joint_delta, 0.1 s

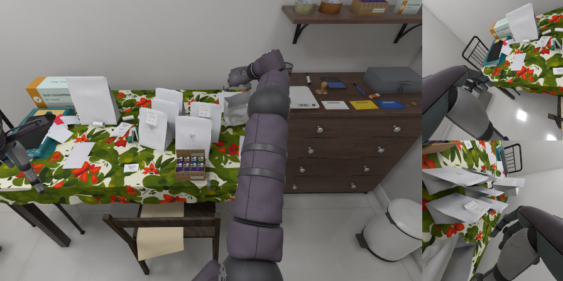R joints 44 41 -29 58 -115 -60 28, 577 -794 276, 40 -48 -78, 71 70 -6, 49, tips 15 -5 140, 15 83 141, 6 35 80, -9 32 70, -22 31 63. L joints -7 23 26 90 125 -54 -129, 584 -3 389, 0 0 -100, -100 0 0, 114, tips 15 24 137, 21 -109 141, 4 -109 141, -13 -110 136, -28 -111 118. Torso joints 539. Camera 30 -61 837, 50 -51 -70, -72 -70 0

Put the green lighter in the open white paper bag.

R462447496560437426458486t500511500i500488500m500500500r500500500l500501500
